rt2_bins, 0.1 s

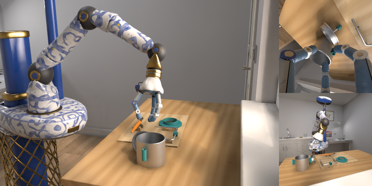R 580 131 131, 15 -41 -90, 67 71 -21, 45, tips 0 -31 146, 27 15 147, -27 15 147. Base. Camera 1257 -633 496, -66 71 -26, 73 68 -2

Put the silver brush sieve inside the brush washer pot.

0 123 132 123 116 124 133 174 128 128 128 127 128 128 129 128 128 128 128 128
